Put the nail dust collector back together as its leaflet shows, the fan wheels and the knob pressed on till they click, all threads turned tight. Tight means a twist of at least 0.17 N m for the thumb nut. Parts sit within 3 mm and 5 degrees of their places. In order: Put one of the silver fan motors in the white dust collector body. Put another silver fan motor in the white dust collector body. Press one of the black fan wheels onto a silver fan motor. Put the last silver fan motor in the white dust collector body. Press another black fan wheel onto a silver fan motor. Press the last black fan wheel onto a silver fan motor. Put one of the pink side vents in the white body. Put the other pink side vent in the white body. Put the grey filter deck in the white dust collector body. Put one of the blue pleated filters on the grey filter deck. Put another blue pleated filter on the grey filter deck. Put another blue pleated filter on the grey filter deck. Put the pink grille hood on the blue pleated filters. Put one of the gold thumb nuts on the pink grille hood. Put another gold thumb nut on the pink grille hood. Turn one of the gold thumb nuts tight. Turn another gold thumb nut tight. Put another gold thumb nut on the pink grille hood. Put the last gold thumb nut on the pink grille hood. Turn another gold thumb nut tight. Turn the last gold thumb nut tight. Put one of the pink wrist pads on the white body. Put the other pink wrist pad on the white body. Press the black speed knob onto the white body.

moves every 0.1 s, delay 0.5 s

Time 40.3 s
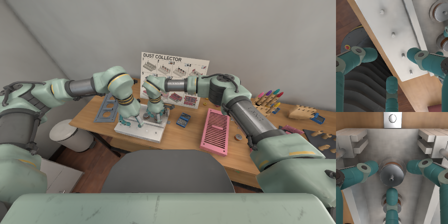C553 R485639347500600500430500428036t500475647i523513647m477513646e551566324 L462615323500600500517500599047t500532647i527484646m473484646e394562305 E500552

Rm515491492
R501499499t500516492i480489488m519489489
R500500499500500496500t500526486i469482478m530482479
R499502498499500491500t500529482i465480473m534480474
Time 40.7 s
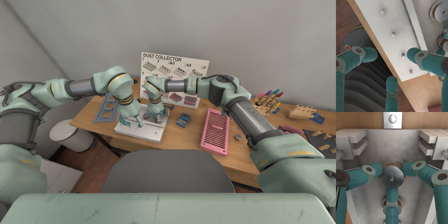C553 R485640347500600500430500428029t500477646i520511646m480511646e550566324 L462615323500600500517500599047t500532647i527484646m473484646e394562306 E500552

R498503498499500487500t500529482i465480473m534480474
R498504498499500486500
R498507498
R500510498
R501512498500500497500
R501515498
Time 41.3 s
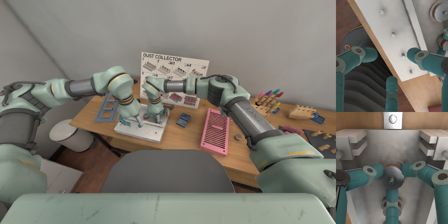C553 R485640347504600500430503428027t500479645i519510645m481511645e546565324 L461615323500600500517500599047t500532647i527484646m473484646e394562306 E500552

hold
hold
R502514498
hold
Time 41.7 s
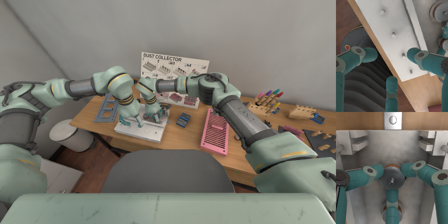C553 R485641348514599499431510429026t500479645i519510645m482511644e540564323 L462615323500600500517500599047t500532647i527484646m473484646e394562306 E500552

hold
R502507498t500516493i479490489m518489491
R502501498t500501500i499500500m500500501
R502499498499499503500t500499500i501501500m499501500
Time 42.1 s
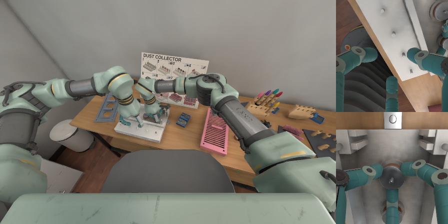C552 R484641348515599500431510429026t500478645i520509645m483511643e539564324 L461615324500600500517500599047t500532647i527484646m473484646e394563307 E500552

R503497498500499508500t500498500i501501500m498501501
R504495497501500512500t500497499i502501500m497502501
R505493497501500514500t500495500i504504500m494503502
R504493497501500511500t500495501i505505501m491505503
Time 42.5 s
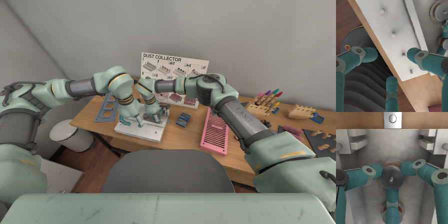C552 R484641348515599500430510429027t500477645i521509645m483510643e539564324 L461615324500600500517500599047t500532647i527484646m473484646e394563307 E500552

Rt500496501i503505501
Rm496502502
hold
Ri501501500
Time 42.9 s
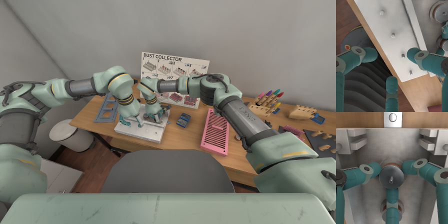C553 R485641347508600500430505428034t500474645i524510645m480512643e546565323 L462615323500600500517500599047t500532647i527484646m473484646e395562305 E500552

Rt500503500i497498500m503498500
Rt500511500i490494500m510494500
Rm510494500
R501499499t500505500i496498500m504497500
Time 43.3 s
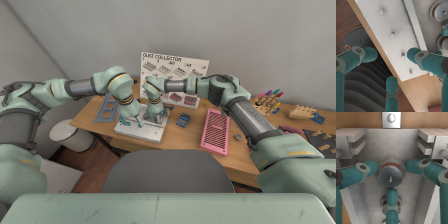C553 R485640347500600500430500428046t500469646i527515646m473516646e550566324 L461615323500600500517500599047t500532647i527484646m473484646e394562306 E500552

Rt500509496i488494494m512493494
Rt500523487i472484480m529483479
Rt500534477i461477464m540476463
Rt500534477
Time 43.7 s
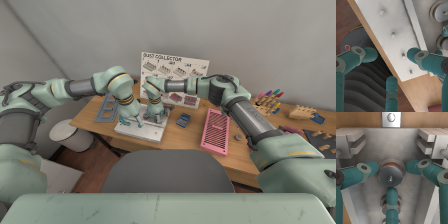C553 R485640347500600500430500428034t500475646i522512647m478513647e550566324 L462615323500600500517500599047t500532647i527484646m473484646e394562306 E500552

hold
Ri463478466
Rt500532478
hold
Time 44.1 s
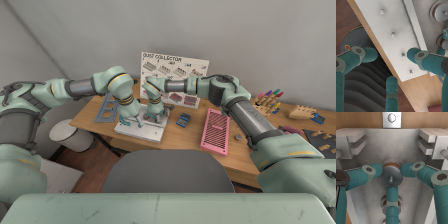C553 R485640347500600500430500428027t500478646i518510645m482511645e550566324 L462615323500600500517500599047t500532647i527484646m473484646e394562305 E500552

hold
R501499499
R501501499
R501505499
R501508498
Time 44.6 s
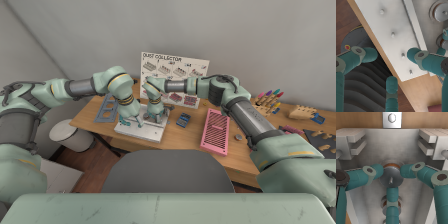C553 R485640347500600500430500428026t500478645i517511644m482511645e550566324 L462615323500600500517500599047t500532647i527484646m473484646e394562305 E500552

R501511499t500532479i464477467
R501514499
R501516499
R501517499i463478467m538477466
R501517499
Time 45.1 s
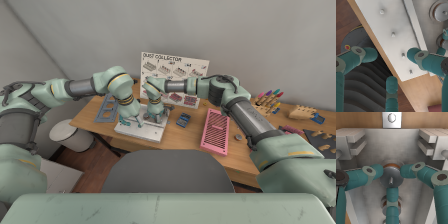C553 R485640347500600500430500428026t500478644i517511644m482511645e550566324 L462615323500600500517500599047t500532647i527484646m473484646e394562306 E500552

hold
R502516498
hold
hold
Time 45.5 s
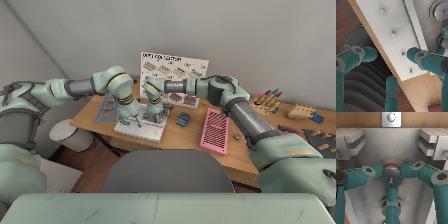C552 R485641348500600501430500428026t500479644i517510643m482511644e549567325 L461615324500600500517500599047t500532647i527484646m473484646e394563306 E500552

hold
R502509498t500517492i478487488m522486487
R502503498t500501500i499500500m501500500
R502502499t500499500i500500501m499501500
Rt500498500i501501500m499501500
R502501498
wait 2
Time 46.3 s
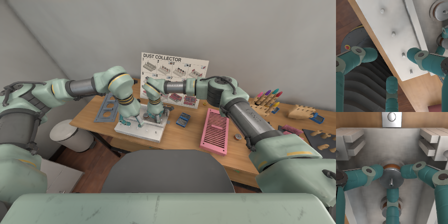C552 R484641348500600501430500428026t500478643i518510643m482511645e549567325 L461615324500600500517500599047t500532647i527484646m473484646e394563307 E500552

Rm499501501
R502499499i499499500
R502492499500501500500
R502482499500502500500t500501501i497498500m502498500
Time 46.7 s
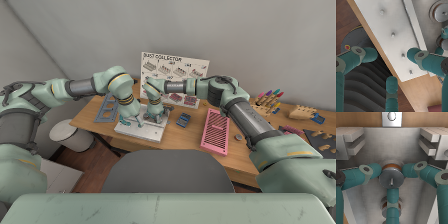C553 R485641347500600500430500428031t500475644i520512644m481512644e550567324 L462615323500600500517500599047t500532647i527484646m473484646e394562306 E500552

R502466499500505500500t500515494i480488489m522486488
R503451498500509501500t500528485i466480474m536478472
R509439495500513501500t500530481i466480470m536478468
R516433491500516501500t500487508i515510510m484511510
R529438485499518501500
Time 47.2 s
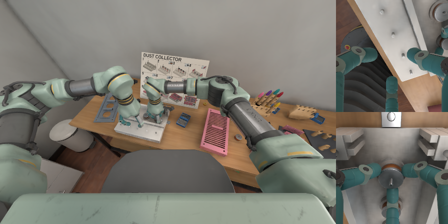C553 R485640347500600500430500429031t500475644i519512644m480513645e550566324 L462615323500600500517500599047t500532647i527484646m473484646e394562305 E500552

R542447478499519502500i515511510 L503499499
R555464472499520502500t500495502 L510498500
R565478467499521502500 L520496501
R570489465499522502500 L535494503
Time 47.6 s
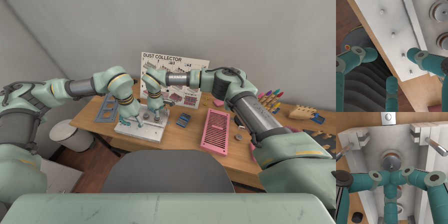C553 R486625346499600500423499437000t500490639i506501637m494501637e554557325 L462615323500600500517500599047t500532647i527484646m473484646e394562305 E500552

R573496465499523502500t500499500 L549492505
R575500470499522502500 L563492507
R577503477498522501500 L572492509
R578506487498521501500 L577496511
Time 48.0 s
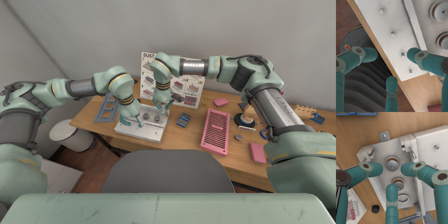C553 R500612340497600500412497453030t500477647i520512647m479512647e571550324 L463615323500600500517500599047t500532647i527484646m473484646e396562307 E500552

R577508496498520501500 L578502514
R571510504499518501500 L575512518
R561509509499515501500 L570521522
R547508510499511501500 L560528523
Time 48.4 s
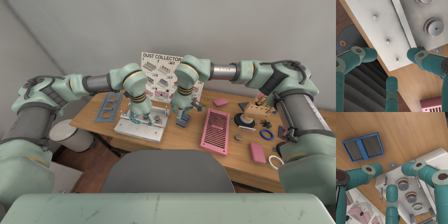C553 R521611331495600501403495475031t500477646i521512647m479512647e594552318 L479613326500600500517500599047t500532647i527484646m473484646e410562315 E500552

R533505509499507500500 L549531523e551522501
R519503506500504500500 L535527519
L523521514
L513513508
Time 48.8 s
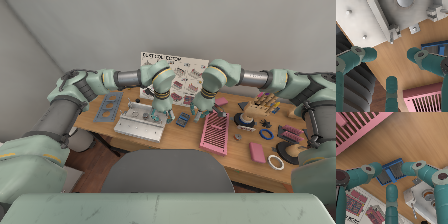C553 R543614331493600500400493494031t500477647i521512647m479512647e612555306 L501616331500600499517501599047t500532647i527484646m473484646e432563322 E500552

hold
hold
hold
hold
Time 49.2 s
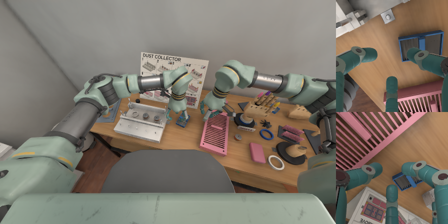C553 R551616334492600500400492501031t500477647i521512647m479512647e617556301 L514624338500600499517501599047t500532647i527484646m473484646e445568323 E500552

hold
hold
hold
R497498499 L498498499
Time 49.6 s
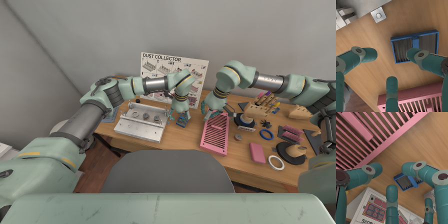C553 R551616334493600500400493501031t500477647i521512647m479512647e618556301 L516626339500600500517500599047t500532647i527484646m473484646e447569322 E500552

L497498499
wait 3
L499499499
hold
hold
B499495497
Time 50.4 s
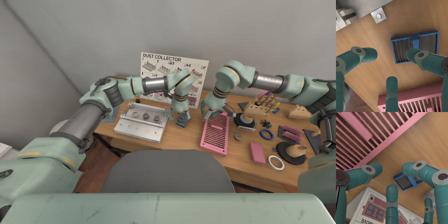C553 R551616334493600500400493501031t500477647i521512647m479512647e618556302 L515626339500600500517500599047t500532647i527484646m473484646e447569322 E500552

B498486490
B496473481
B494461473
B492450467
B490443462
B489439459
B489438458
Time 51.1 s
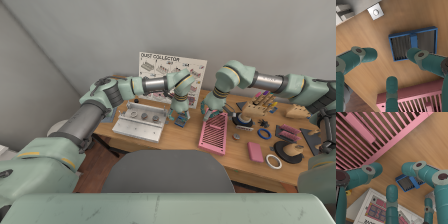C553 R552616334493600500400493501031t500477647i521512647m479512647e620556301 L517626339501600500517500599047t500532647i527484646m473484646e450569322 E500552

B490440459
B491445462
B492453468
B494463475
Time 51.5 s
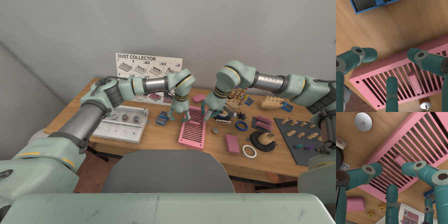C553 R551616334493600500400493501031t500477647i521512647m479512647e618556301 L516626339500600500517500599047t500532647i527484646m473484646e447569322 E500552

B496475483
B498488491
hold
hold
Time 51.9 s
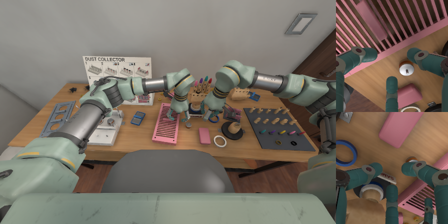C553 R550616334492600500400492501031t500477647i521512647m479512647e616556302 L515626339500600500517500599047t500532647i527484646m473484646e445569322 E500552

hold
hold
hold
hold
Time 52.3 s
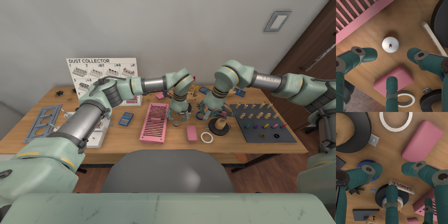C553 R550616334492600500400492501031t500477647i521512647m479512647e615556303 L514626339500600500517500599047t500532647i527484646m473484646e445569323 E500552

hold
hold
R505495498 L498499499
R514493499
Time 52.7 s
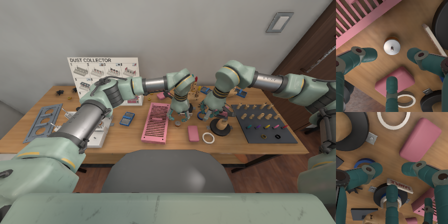C553 R551616334493600500400493501031t500477647i521512647m479512647e618556301 L516626339500600500517500599047t500532647i527484646m473484646e447569322 E500552

R525491503
R530492511
R527497526
R521504541
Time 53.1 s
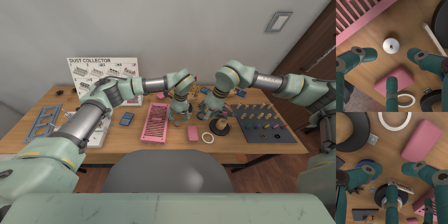C553 R551616334493600500400493501031t500477647i521512647m479512647e618556302 L515626339500600500517500599047t500532647i527484646m473484646e447569322 E500552

R511513554
R504519562
R498523566
R496524566
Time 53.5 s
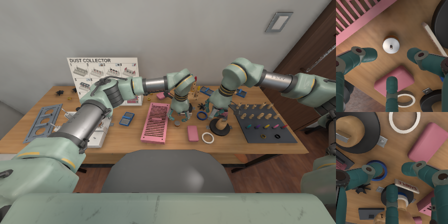C553 R559614337492600500400492501031t500477647i521512647m479512647e622554298 L516626339500600500517500599047t500532647i527484646m473484646e447569323 E500552

R495522560501500499500
R495519552
R496515540
R497510529
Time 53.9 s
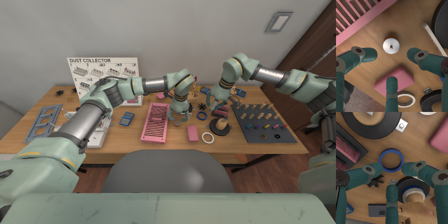C553 R562619354492600499400492501031t500477647i521512647m479512647e615556304 L515626339500600500517500599047t500532647i527484646m473484646e447569322 E500552

R498505517
hold
hold
hold
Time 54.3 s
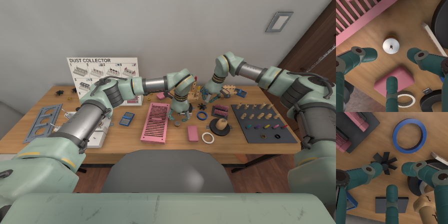C553 R560625371493600499400493501031t500477647i521512647m479512647e603559312 L516626339500600500517500599047t500532647i527484646m473484646e447569322 E500552

hold
hold
R499505498 L498504499
R499511498 L498511499
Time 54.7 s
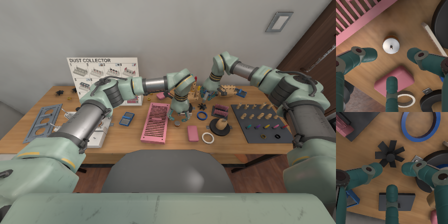C553 R560627375493600500400493501031t500477647i521512647m479512647e599560314 L516626339500600500517500599047t500532647i527484646m473484646e447569322 E500552

R499521497 L497521499
R499528498 L497529500500499500500
R499532498 L497532500
R499531498 L497531499
R499525498 L498525499
R498518498t500504500i496498500m504498500 L498518499t500496500i497502500m503502500
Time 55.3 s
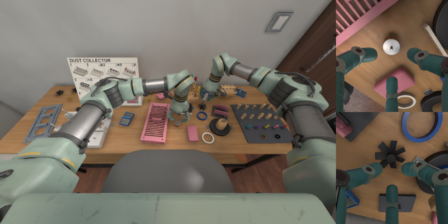C553 R560630375493600500400493501031t500477647i521512647m479512647e599561314 L515629339500600500517500599047t500532647i527484646m473484646e447571322 E500552

R499511498t500510500i491495500m510494500 L499511499t500488500i490506500m509506500
Rt500504499i495497498m505497498 L499506499t500488500i490506500m509505500
Rt500502500i497499500m502499500 Lt500498500i496502500m504502500
Rt500501500i498499499m502499499 Lt500498498i497502498m504502498
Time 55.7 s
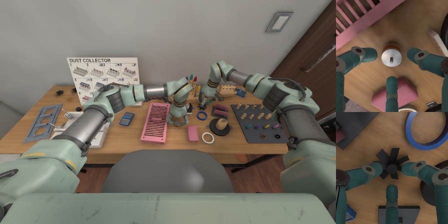C553 R560639375493600500400493501031t500477647i521512647m479512647e598567314 L515638339500600499516501599047t500532647i527484646m473484646e447577320 E500552

R499501499t500505499i492495497m508495497 Lt500493496i491505495m509505495
Rt500510496i486492493m514492493 Lt500488495i486508493m514508493
Rt500511495i484491491m516490491 Li486507493
Rm515492491 L499499499
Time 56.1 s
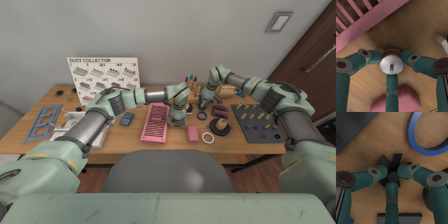C553 R560642375493600500400493501018t500484645i515509646m485509646e597569314 L515641339500600500516500599031t500523647i520488647m479488647e447579320 E500552

R500499498 L499497499i486508493m514508494
R500491498500499500500m515493492 L499490499
R501482496500498500500 L497481499500499500500
R504469490500495500500 L488470499500498500500
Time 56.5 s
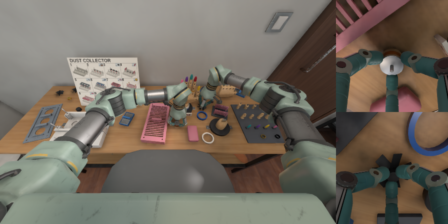C553 R560642375493600500400493501012t500488645i513507646m487507646e597569314 L515642339500600500516500599028t500521646i519489646m480489645e447579320 E500552

R508458481500493500500 L476463498500497500500
R514451469500489500500 L459461497500496500500
R520448458500487500500 L445461496500495500500
R520448450500485500500 L434463497500494500500e438482495
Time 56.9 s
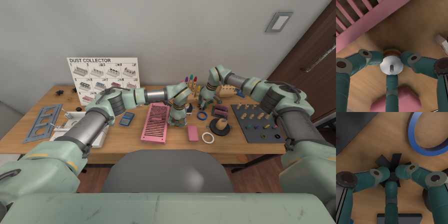C553 R560641375493600500400493500011t500488645i513506646m487506645e597568314 L515640339500600500516500599028t500522646i519489646m480489646e447578320 E500552

R516451447500484500500 L429463497500493500500
R503458450499485500500 L428463497500493500500
R487466455499485500500 L428464497500493500500
R465477464499485500500 L434467497500494500500
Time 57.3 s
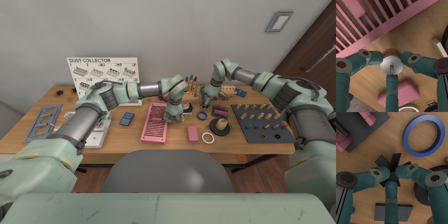C553 R563629368493600500401493491011t500488645i513506646m487506645e606560310 L506630339500600500512500599028t500522646i519489646m480489646e437571321 E500552

R447488471499485500500i484493491m515494492 L441471497499494500500
R434497479500484500500 L454477497
R428502484500484500500 L466483498499497500500
R431505488500486500500 L480489498
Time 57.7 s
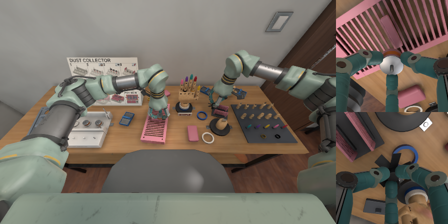C553 R567615354493600499403493476011t500488645i513506646m487506645e617553302 L485619338500600500505500600028t500522646i519489646m480489646e417565318 E500552

R439505490500488500500
R452504492500491500500
R465503494500494500500 L499498499
R479501496
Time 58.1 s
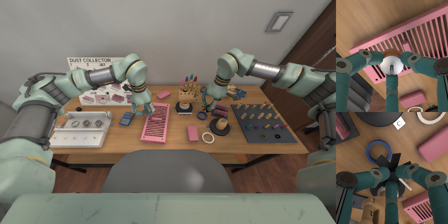C553 R550613346494600498408493461011t500488645i513506646m487507645e612552307 L470612337500600500500500600028t500522646i519489646m480489646e404560313 E500552

hold
hold
hold
Li486507493m514507493
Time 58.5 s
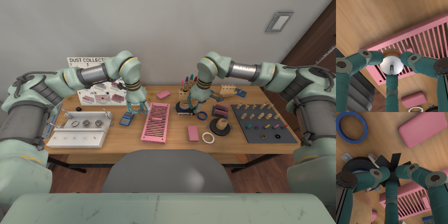C553 R534615344494600497413494451011t500488645i513506646m487507645e601553314 L467610337501600499499501600028t500522646i519489646m480489646e402559311 E500552

hold
hold
hold
R501499499
Ri484494491m516494492 L501499499
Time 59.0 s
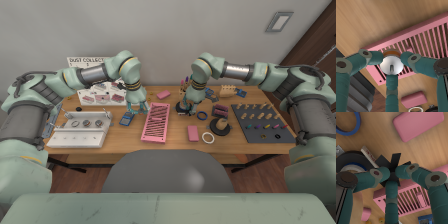C553 R531615343494600497414493450011t500488645i513506646m487507645e598553315 L467610337500600499499501600028t500522646i519489646m480489646e402559311 E500552

hold
R501499498
hold
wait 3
B499503498
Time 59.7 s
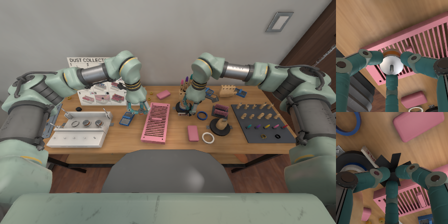C553 R532615343494600497414493450011t500488645i513507646m487507646e599553315 L467610337500600499500501600028t500522646i519489646m480489646e402559312 E500552

B498509496
B496516493
B494524490
B492531487
B490537484
Li486506493 B489543481
